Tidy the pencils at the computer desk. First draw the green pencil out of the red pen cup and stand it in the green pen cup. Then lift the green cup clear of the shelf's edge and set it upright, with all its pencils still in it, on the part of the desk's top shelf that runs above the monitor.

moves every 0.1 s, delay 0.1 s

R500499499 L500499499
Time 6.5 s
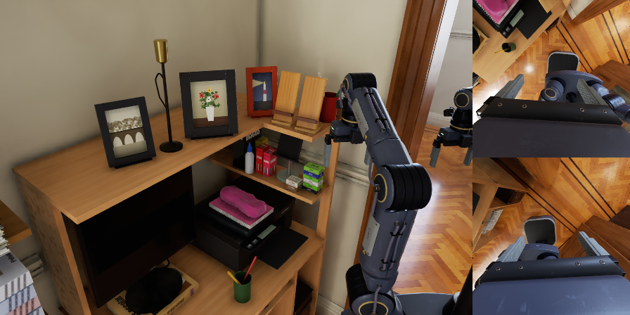C529 R681652510500600500600500509110e712609440 L583631475500600500600500509110e589604404

R500496499 L500497499
R500490498e500491500 L500490498e500491500
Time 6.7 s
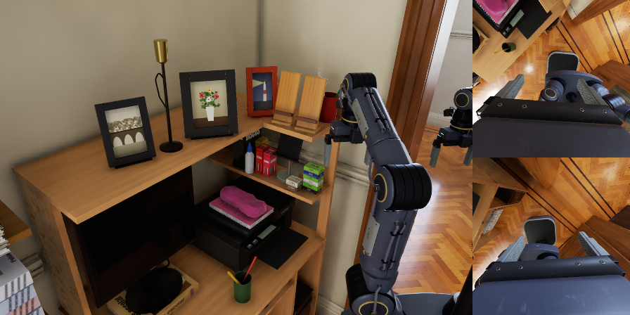C529 R681652510500600500600500509110e712609440 L583631475500600500600500509110e589604404

R500482498e500482499 L500481498e500482499
R500475498e500477500 L500475498e500477500
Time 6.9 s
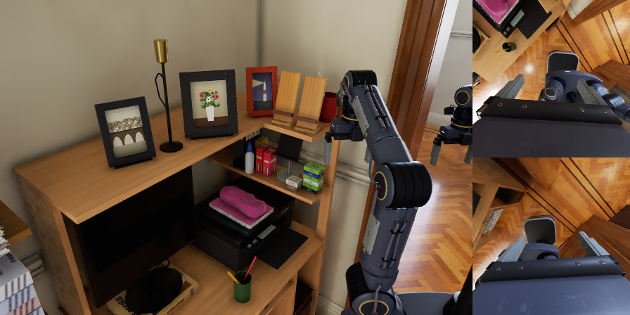C529 R681650510500600500600500509110e712608440 L583629475500600499600500509110e589603404

R500474499e499479501 L500475499e500478502
R500475499e499479501 L500476499e500479502
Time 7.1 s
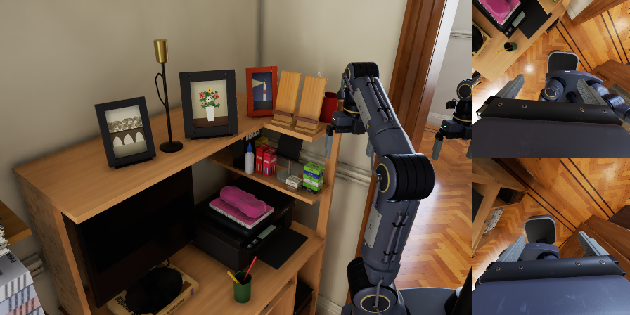C529 R681643510500600500600500509110e712603440 L583623475500600500600500509110e589598404

R499481499e500480500 L499481499e500480499
R500490499e501483499 L499490498e500483497
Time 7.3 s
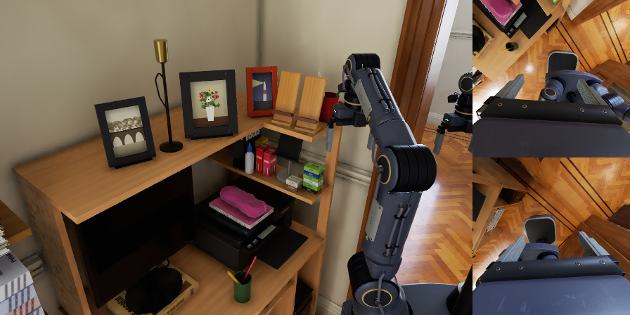C529 R681638510500600500600500509110e712599440 L583618475500600500600500509110e589593404

R500497499 L500497498
hold
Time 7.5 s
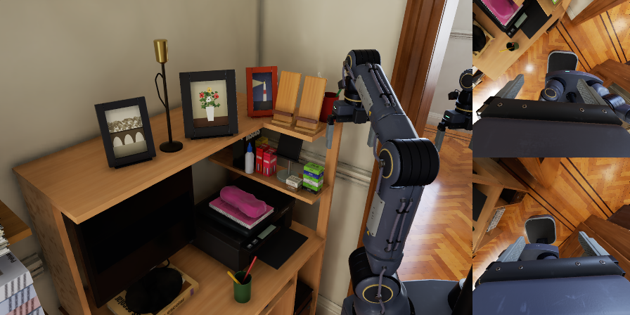C529 R681637510500600500600500509110e712595440 L583616475500600500600500509110e589589404

hold
hold
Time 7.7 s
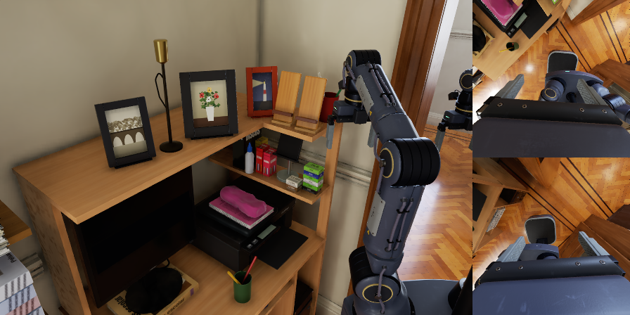C529 R681637510500600500600500509110e712594440 L583617475500600500600500509110e589589403

L501496503503500501494
L503493508507500503482
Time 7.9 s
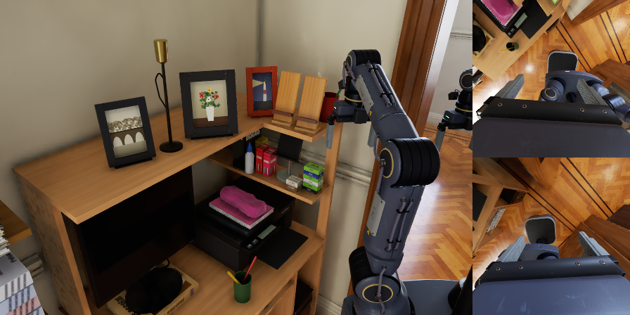C529 R681637510500600500600500509110e712594440 L583616475500600500600500509110e589589403

L505489513512500505500
L506485518515500506469
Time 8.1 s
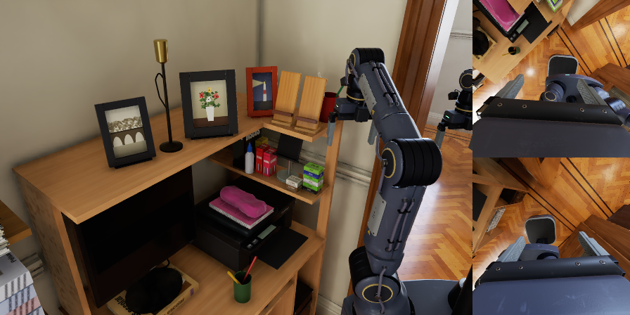C529 R681637510500600500600500509110e712594440 L584615477498600504600501509110e590589403

L507483520517499507500
L507483522518499508484
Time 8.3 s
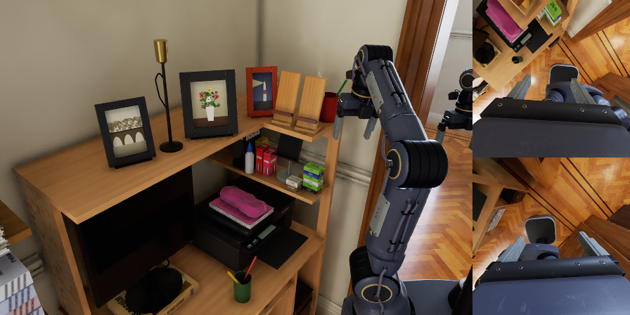C529 R681637510500600500600500509110e712594440 L585611482492598518599506510079e592589402

L507482521518499508500
L507481521518500508487
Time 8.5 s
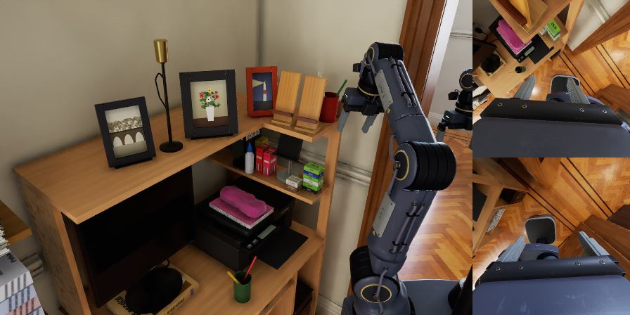C529 R681637510500600500600500509110e712594440 L587608487486594530599510512066e595590400

L507481521518500508500
L507482521518499508490
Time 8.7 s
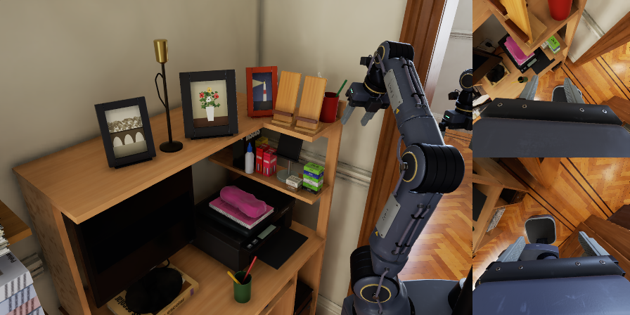C529 R681637510500600500600500509110e712594440 L588604492481589542598515514053e598590399

L507482521517499507500
L508480521517500508500
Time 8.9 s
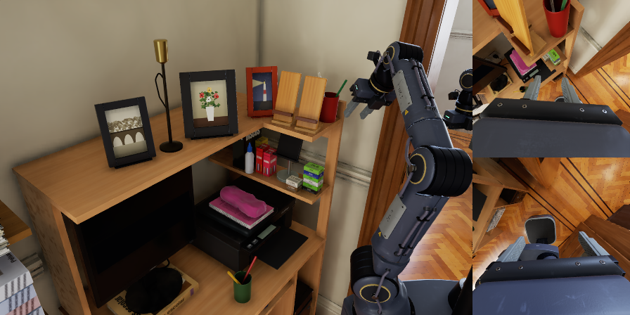C529 R681637510500600500600500509110e712594440 L590600497475581553597518517042e601591397

L507480520518501508500
L507480520518501508500
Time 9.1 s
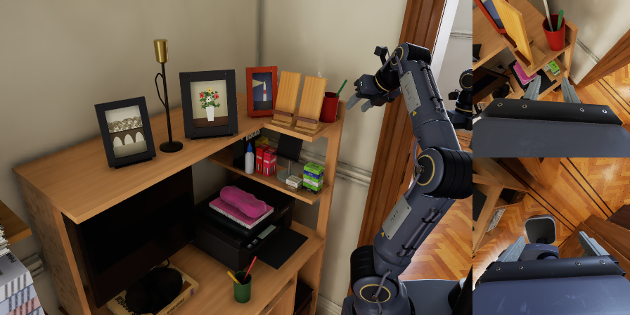C529 R681637510500600500600500509110e712594440 L591597500472575560596521518042e605591397

L508480519518501507500
L508480520518501508500
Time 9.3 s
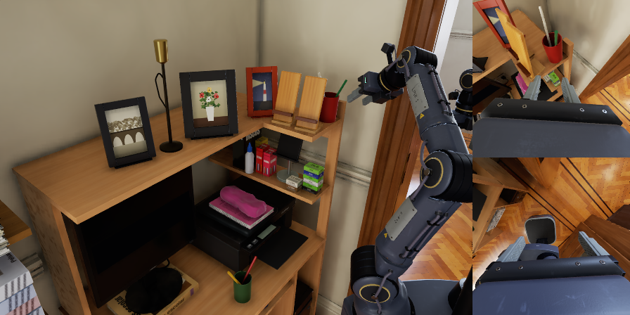C529 R681637510500600500600500509110e712594440 L593593505468565569595524521042e607592395

L508480519517502508500
L507482516516501507500
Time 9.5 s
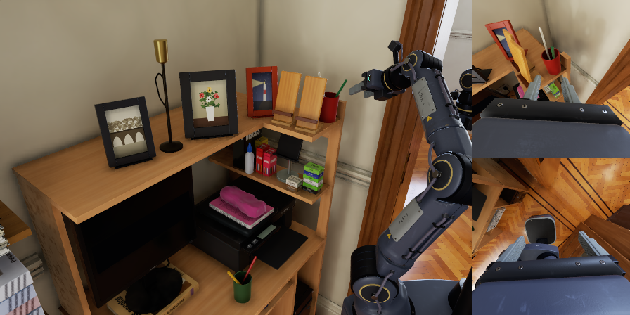C529 R681637510500600500600500509110e712594440 L595588510465550579593528524042e611593394

L505485512513501505500
L504490508508501503500
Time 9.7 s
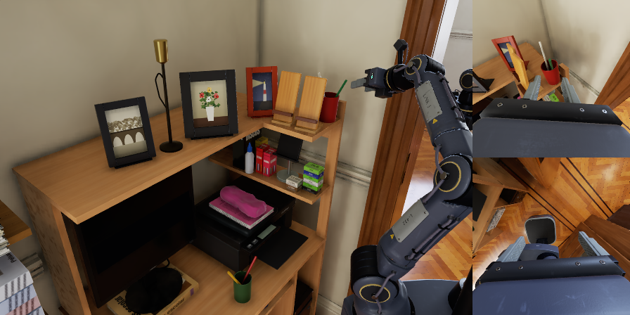C529 R681637510500600500600500509110e712594440 L596585514464542583592529526042e614594394

L501495503504500501500
L500498500502500501500
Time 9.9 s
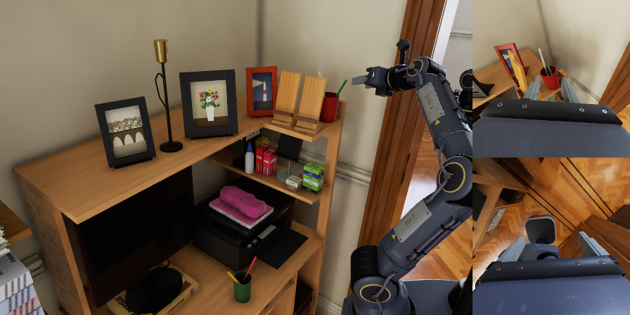C529 R681637510500600500600500509110e712594440 L597583516463535586592530527042e616595394

hold
hold
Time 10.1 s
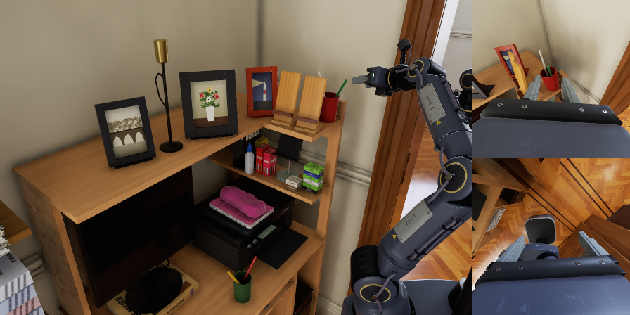C529 R681637510500600500600500509110e712594440 L597583516463534586591530528042e617595394

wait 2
L498499498
L498499497
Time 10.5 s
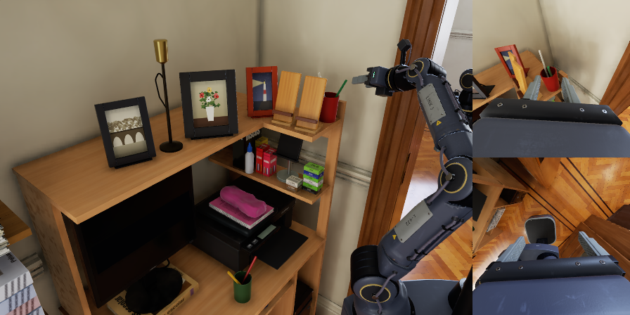C529 R681637510500600500600500509110e712594440 L597583516463534586591530528042e617595394

hold
hold
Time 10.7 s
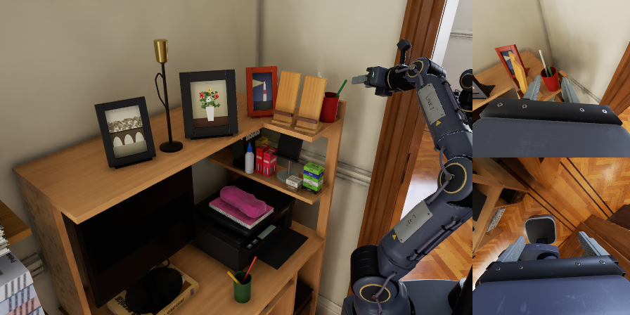C529 R681637510500600500600500509110e712594440 L597582516463534586591530528042e617595394

hold
L496501503501502497500
L492504509502504494500
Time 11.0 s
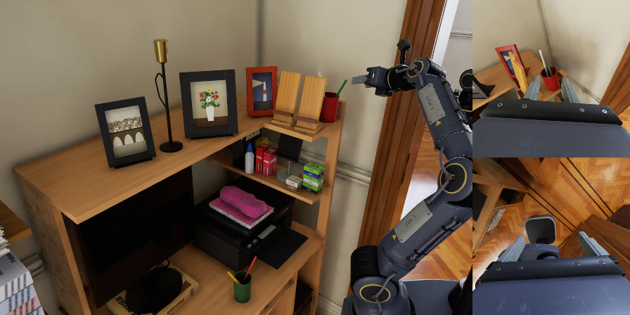C529 R681637510500600500600500509110e712594440 L597582516463534586591530528042e617595394

L487507515502506492500
L486508520503507491497
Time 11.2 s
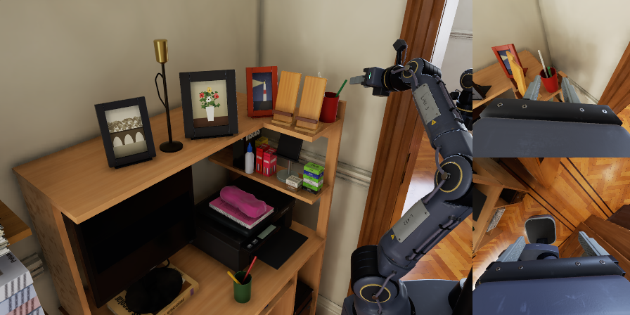C529 R681637510500600500600500509110e712594440 L596583518467534588593526525042e614594394

L487509523502505493500
L490509524501503496500
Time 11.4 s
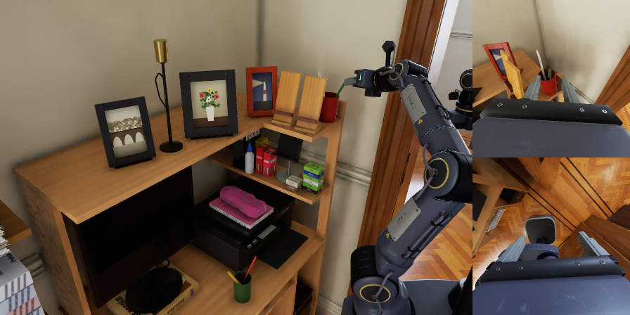C529 R681637510500600500600500509110e712594440 L593585522473535590596519521042e608592396

L493508522
L494508521501500500497
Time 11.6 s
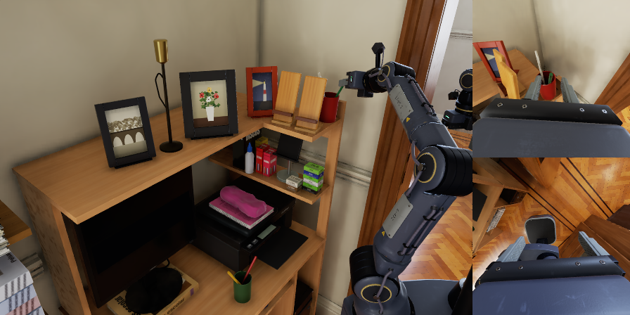C529 R681637510500600500600500509110e712594440 L591587526476535591597516519039e606591400

R500499498 L495507518
L496505515
